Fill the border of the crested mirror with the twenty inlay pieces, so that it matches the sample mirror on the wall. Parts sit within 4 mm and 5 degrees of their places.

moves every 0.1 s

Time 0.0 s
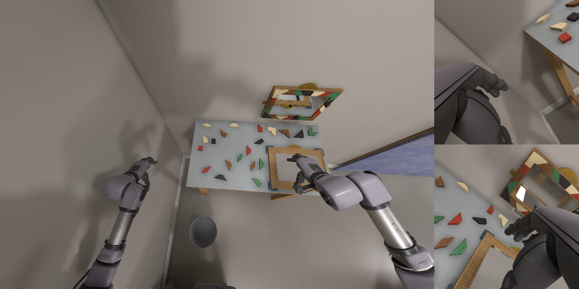C565 R578657291500600500507500600096t515488623i526605624m505606625r484606622l460602603e623617199 L415688299500600500493500400096t515512623i526395624m505394625r484394622l460398603e406647194 E504565

hold
L507500507500506500500
L519501517500515500500
L531503530500524500500
L541505538500532500500
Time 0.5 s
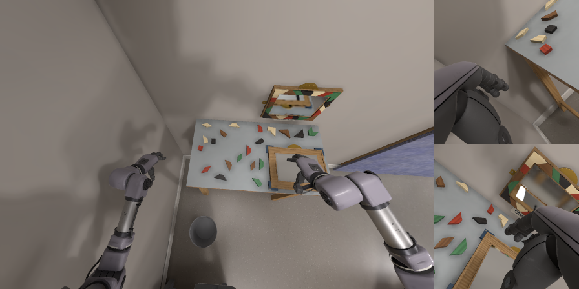C565 R578657290500600500507500600096t515488623i526605624m505606625r484606622l460602603e623617199 L422689306500600500473500404096t515512623i526395624m505394625r484394622l460398603e412650203 E504565

L545507542500536500500
L546510543500537500500
L547515544500539500500
L546518543500537500500
L543519539500534499500
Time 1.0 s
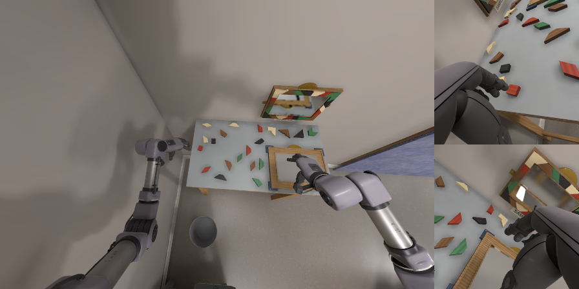C565 R578657291500600500507500600096t515488623i526605624m505606625r484606622l460602603e623617199 L449697331500600500415499448096t515512623i526395624m505394625r484394622l460398603e432651237 E504565

L535516531501527499500
L521511519501518500500
L508505507
hold
hold
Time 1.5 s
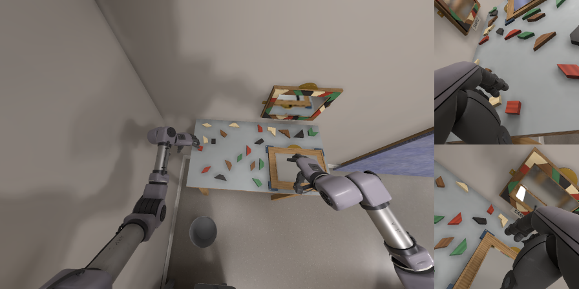C565 R578657291500600500507500600096t515488623i526605624m505606625r484606622l460602603e623617199 L457701337500600500405500467096t515512623i526395624m505394625r484394622l460398603e439645253 E504565

L500500499500500500500
R500501500
R500503500e500503500 L500499500e500503500
R500506500e500506500 Le500507499
R500509500e500509500 Le500511499
R500511500e500512500 Le499513499
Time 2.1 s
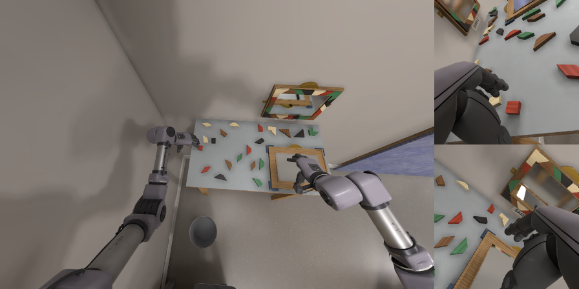C565 R578657291500600500507500600096t515488623i526605624m505606625r484606622l460602603e623617199 L457698337500600500405500468096t515512623i526395624m505394625r484394622l460398603e439645253 E504565

R500514500e500515500 Le499515499
R500517500e500517500 Le499517500
R500519500e500519500 Le499519500
R500519500e500520500 Le499520501
R500520500e500520500 Le499520502
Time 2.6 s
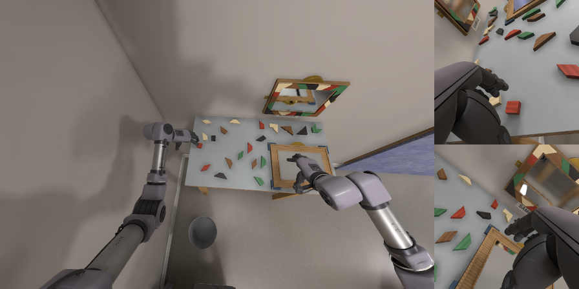C565 R578657291500600500507500600096t515488623i526605624m505606625r484606622l460602603e623617199 L457689337500600500405500468096t515512623i526395624m505394625r484394622l460398603e439645253 E504565

R500521500e500521500 Le499520502
R500521500e500521500 Le499520503
R500522500e500522500 Le499520503
R500520500e500520500 Le499519504
R500519500e500520500 Le499518504
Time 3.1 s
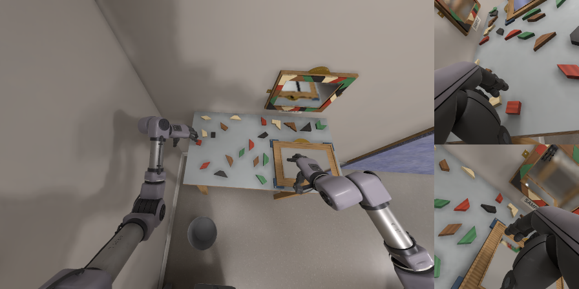C565 R578657291500600500507500600096t515488623i526605624m505606625r484606622l460602603e623617199 L457678337500600500405500467096t515512623i526395624m505394625r484394622l460398603e439644254 E504565

R500517500e500517500 L500500500e500515504
R500516500e500516500 Le500513503
R500513500e500513500 Le500511503
R500510500e500510500 L500501500e500509503
R500507500e500507500 Le500506502
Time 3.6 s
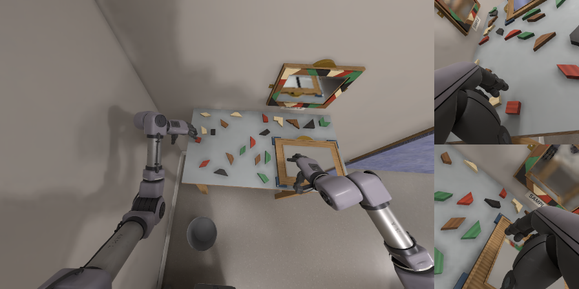C565 R578657291500600500507500600096t515488623i526605624m505606625r484606622l460602603e623617199 L457670337500600500405500467096t515512623i526395624m505394625r484394622l460398603e439643256 E504565

R500504500e500504500
hold
hold
hold
hold
Lm500512501r501507501l500501500
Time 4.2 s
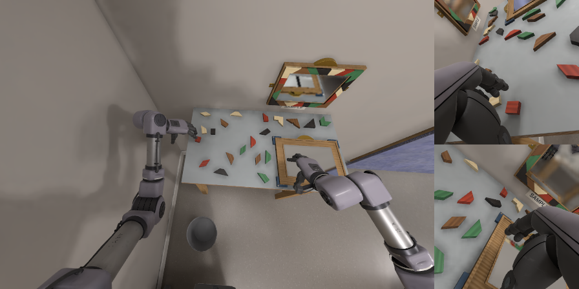C565 R578657291500600500507500600096t515488623i526605624m505606625r484606622l460602603e623617199 L457669337500600500405500467096t515512623i526395624m505394625r484394622l460398603e439643256 E504565

Lm500543488r503533498l504518506
Li500501500m500558464r505561474l510548499
Lm500544455r504554453l512561474
Lm500520465r502530450l508542454
Lm500505485r500508473l503516459
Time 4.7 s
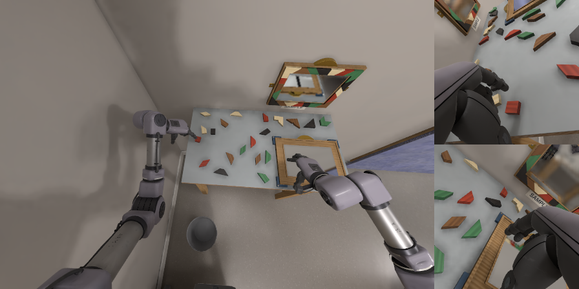C565 R578657291500600500507500600096t515488623i526605624m505606625r484606622l460602603e623617199 L457669337500600500405500467072t515512623i526396624m505455580r489460573l473463572e438643256 E504565

Lm500502493
Lm500500495r500500495l500500493
L503502503500502500500t500497501i499507501l500500498
L510505510500508500500t500494501i499511501
L518509517500514500500t500491501i499512501
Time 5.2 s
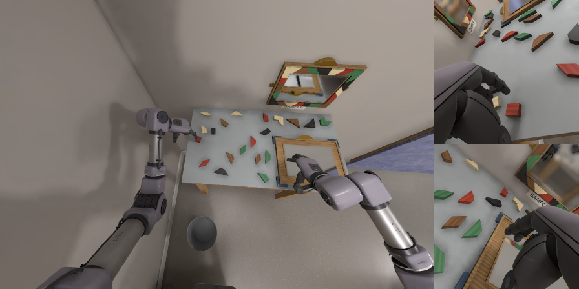C565 R578657290500600500507500600096t515488623i526605624m505606625r484606622l460602603e623617200 L459671340500600500403500475063t515508624i525405626m505456574r489460566l473462560e440642258 E504565

L525515523500519500500t500490501i499511497
L527518524500521500500t500490499i499511492
L523517520500518500500t500489494i499510488
L515513514501512500500t500489489i499509487
L507508506501506500500t500489486i500503494
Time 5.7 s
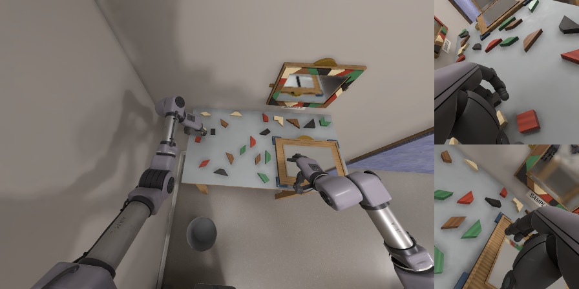C565 R578657291500600500507500600096t515488623i526605624m505606625r484606622l460602603e623617199 L471679350500600500400500505036t515490617i524422612m505456574r489460566l473462560e449627274 E504565

Lt500492492i500500499
L500501499500500500500t500493500i499507497m500501499r500500499l500500498
Lt500500498i500502498m500501500r500499500l500500499
Lt500500499i500501500r500499500
Lt500501496i500497500m500500501r500500501l500500501
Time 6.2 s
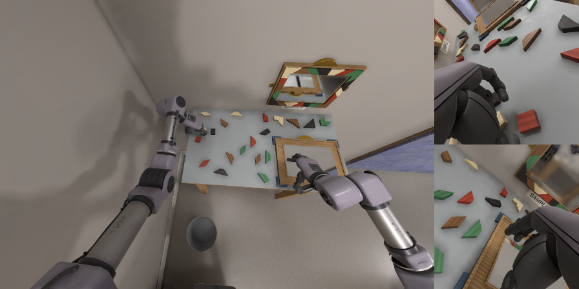C565 R578657291500600500507500600096t515488623i526605624m505606625r484606622l460602603e623617199 L471679350500600500400500505029t516484610i524424610m505457574r489460566l473462559e449627275 E504565

hold
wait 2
L502508496
L504518493
L504525493500501500500
L502526496
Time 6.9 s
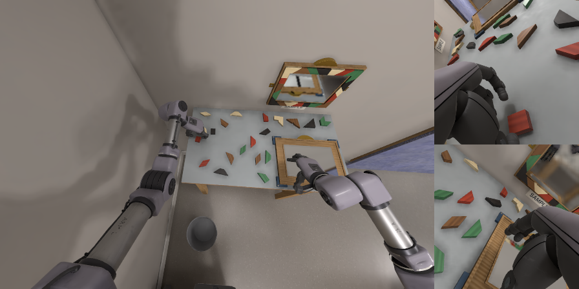C565 R578657290500600500507500600096t515488623i526605624m505606625r484606622l460602603e623617200 L472686348500600500400500506029t516484609i524424609m505457574r489460566l473462559e449628274 E504565

L500519499
L500509500
L500503501
hold
hold
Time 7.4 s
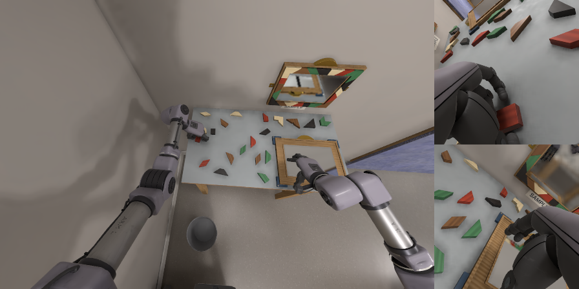C565 R578657291500600500507500600096t515488623i526605624m505606625r484606622l460602603e623617199 L472691347500600500400500506029t516484609i524424609m505457574r489460567l473462559e449627274 E504565

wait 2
L500501500
L500502500
L500503500
L500503500
L500503500
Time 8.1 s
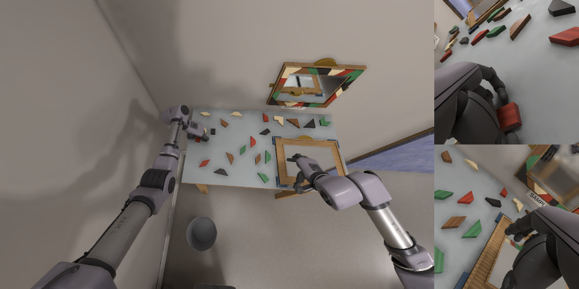C565 R578657291500600500507500600096t515488623i526605624m505606625r484606622l460602603e623617199 L472692347500600500400500506029t516484609i524424609m505457574r489460567l473462559e449627275 E504565

L500502500
L500503500
L500504499
L500500500i500500501
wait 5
L500499499t500495500i500502500
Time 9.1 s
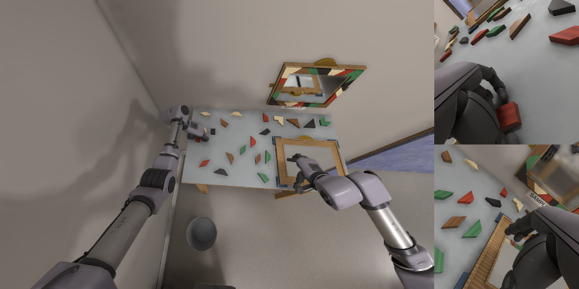C565 R578657291500600500507500600096t515488623i526605624m505606625r484606622l460602603e623617199 L472692348500600500400500506029t516484608i524424609m505457574r489460567l473462559e449627275 E504565

L501498499t500493500i500505500
hold
L501499500i500505500
Lt500498500i500505500
Li500505500
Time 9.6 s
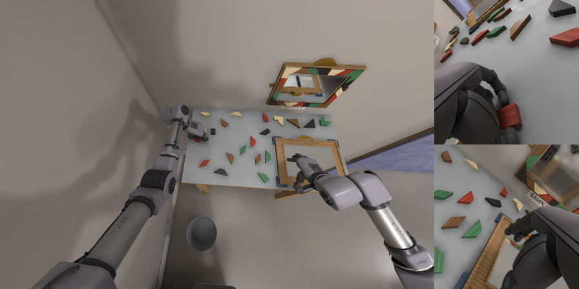C565 R578657291500600500507500600096t515488623i526605624m505606625r484606622l460602603e623617199 L472692347500600500400500506018t516477608i523431610m505457574r489460567l473462559e450627274 E504565

Lt500498500i500505500
Lt500498500i500505500
Lt500497500i500505500
Lt500501500i500501500
Lt500497499i500504498m500500499r500500498l500500499
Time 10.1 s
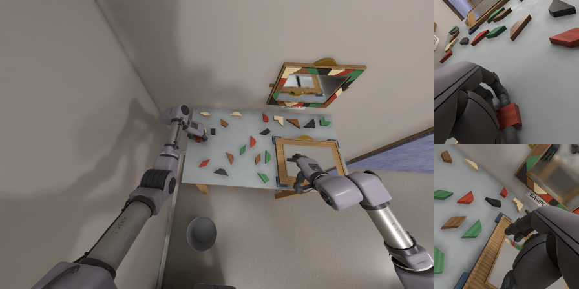C565 R578657291500600500507500600096t515488623i526605624m505606625r484606622l460602603e623617199 L472692347500600500400500506014t516475609i522436610m505457574r489460567l473462559e450627274 E504565

Lt501492497i500508496m500500497r500500497l500500497
L500499500t501488496i499510495
L500493500m500500497r500500497
L500486500500499501500t501488496i499512495m500500497r500500497l500500498
L503480502500493501500t502488496m500500497l500500498
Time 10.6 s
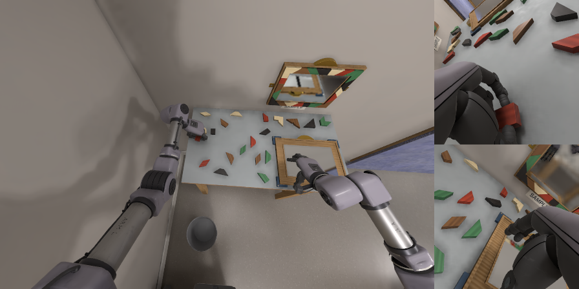C565 R578657291500600500507500600096t515488623i526605624m505606625r484606622l460602603e623617199 L472687347499600500400499504012t515474608i522437610m505457570r489460562l473462556e450628273 E504565

L507478504500486500500i499512494m500500497r500500497l500500498
L511484508500477500500m500500497l500499498
L514492510500470500500
L514498509500471500500m500500497r500499497l500499498
L511501506501477500500
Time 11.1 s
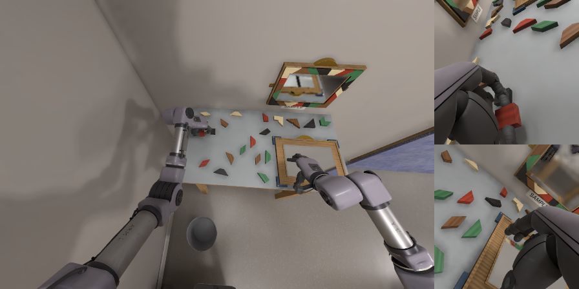C565 R578657291500600500507500600096t515488623i526605624m505606625r484606622l460602603e623617200 L478682352500600499408499461012t515474608i522437610m505457565r488459558l473461553e455634266 E504565

L506501504501487500500
Lm500499498r500499499l500499498
hold
hold
B500499499
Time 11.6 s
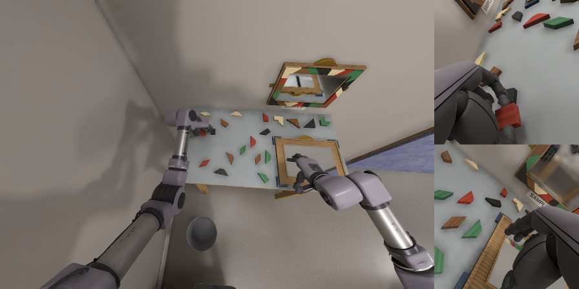C565 R578657291500600500507500600096t515488623i526605624m505606625r484606622l460602603e623617200 L479682352500600500411500454013t515474608i522437610m505456563r488458556l472460551e457636264 E504565

B499493493
B497480482
B495466468
B492453456
B491445449
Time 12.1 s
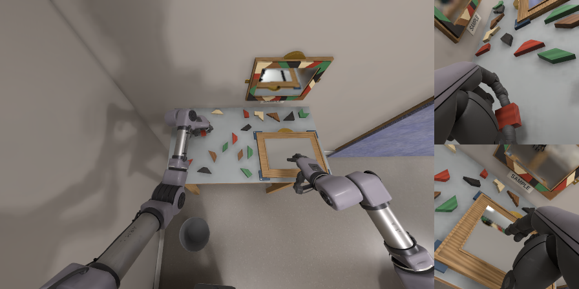C565 R578657291500600500507500600096t515488623i526605624m505606625r484606622l460602603e623617199 L479682352500600500411500454013t515474608i522437610m505456563r488458556l472460551e457636264 E504565

B489440443
B489439442
B489441445
B491447451
B493457459
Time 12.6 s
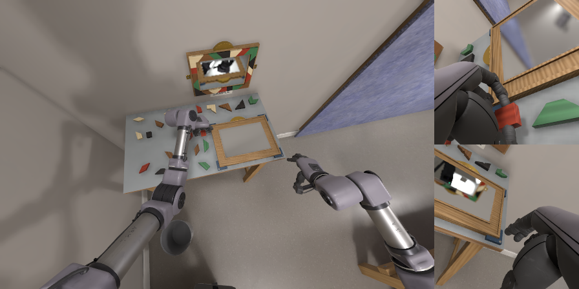C565 R578657291500600500507500600096t515488623i526605624m505606625r484606622l460602603e620617202 L480682352499600500411499454013t515474608i522437610m505456563r488458556l472460551e453636264 E504565

B495468469
B497483483
hold
hold
hold
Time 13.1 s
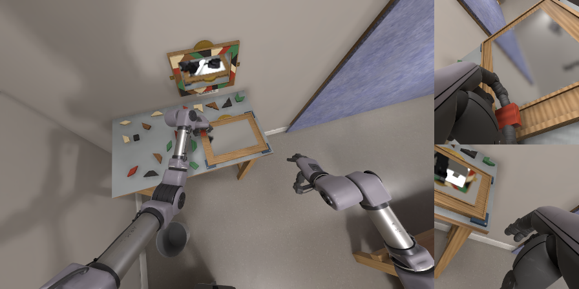C565 R578657291500600500507500600096t515488623i526605624m505606625r484606622l460602603e623617199 L479682352499600500411499454013t515474608i522437610m505456563r488458556l472460551e457636264 E504565

hold
hold
hold
hold
L501504501499500503500
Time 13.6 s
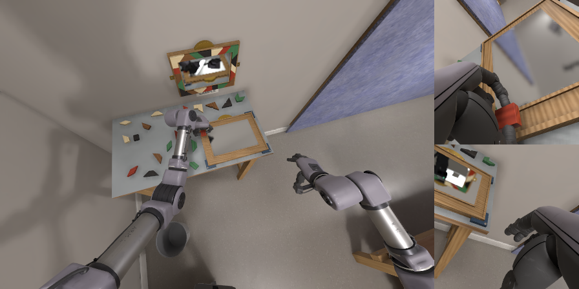C565 R578657291500600500507500600096t515488623i526605624m505606625r484606622l460602603e623617199 L479682352499600500411499454013t515474608i522437610m505456563r488458556l472460551e457636264 E504565

L502508501498499505500
L502509501498499506500
L501509500499500505500
L500508500
L500507500500500501500
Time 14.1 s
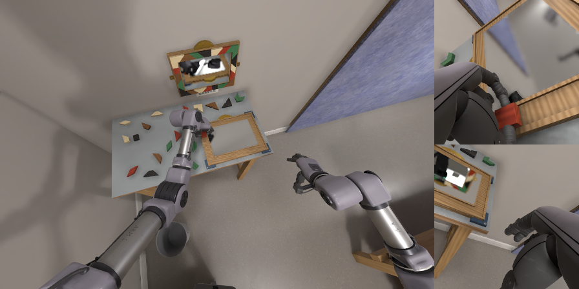C565 R578657291500600500507500600096t515488623i526605624m505606625r484606622l460602603e623617199 L480687352492600498412491453013t515474608i522437610m505456563r488458556l472460551e460634265 E504565

L502504501
L504502501
hold
hold
L500501500502500494500t502491497i499509495r500499499
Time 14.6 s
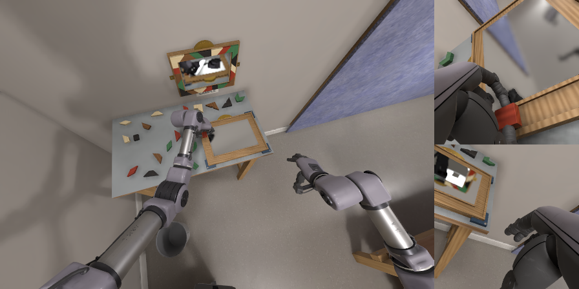C565 R578657291500600500507500600096t515488623i526605624m505606625r484606622l460602603e623617199 L480688353492600498412492453013t515474608i522437610m505456563r488458556l472460551e460633265 E504565

L498502500503500489500t501497499i500503498r500499500
L498502499502500492500t500501500i500499500r500501500
Lr500501501
L501500500t500502500
L500499500i500499500
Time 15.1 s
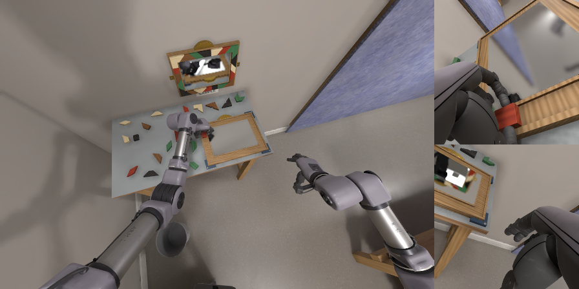C565 R578657291500600500507500600096t515488623i526605624m505606625r484606622l460602603e623617199 L480688353501600500412501453015t515476608i522435610m505456563r488458557l472460551e456636264 E504565

L500496500t500503500i500497500
L500491500t500506500i501491500m500501503r500501502l500501502
L499486504500500501500t500509501i501489500m500500506r500501505l500501504
L498484507t501507500m500500506r500502506l500501504
L498489506499500501500t500502500m500500506r500501506l500501505
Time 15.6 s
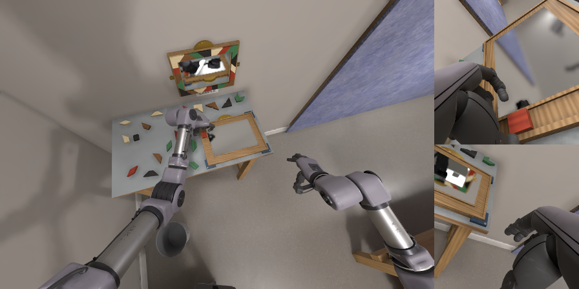C565 R578657291500600500507500600096t515488623i526605624m505606625r484606622l460602603e623617199 L480683354501600501412501453029t515484609i524424610m505456568r489460561l473461554e457634265 E504565

L499496502m500500505r500500504l500501505
Lt500499500m500500504r500500503
hold
L497500500501499500500l500500501
L483497502501495500500m500500501
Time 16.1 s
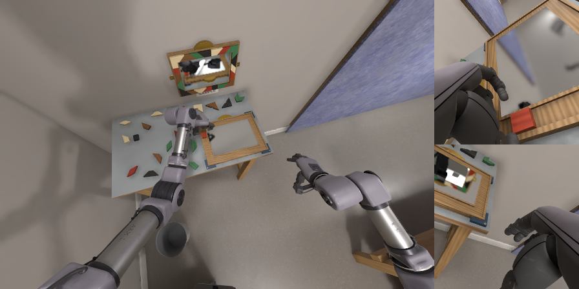C565 R578657291500600500507500600096t515488623i526605624m505606625r484606622l460602603e623617199 L479682355500600500412500452029t515484609i524423610m505456574r489460566l473462559e457634266 E504565

L466495505500490500500
L449492509500485500500
L438491510500481500500
L432492510500479500500
L433494510500480500500
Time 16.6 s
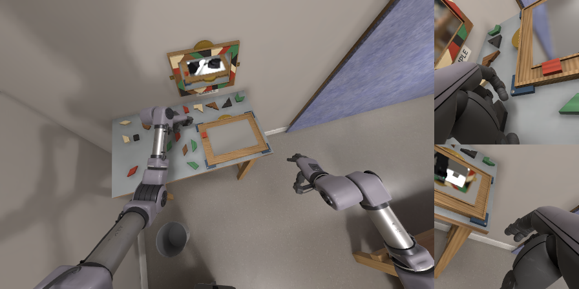C565 R578657291500600500507500600096t515488623i526605624m505606625r484606622l460602603e623617199 L453678359500600500429500430029t515484609i524423610m505456574r489460566l473462559e441637264 E504565

L432497511500480500500
L431499511500479500500
L431502511500479500500
L434504510500480500500
L433507511500479501500
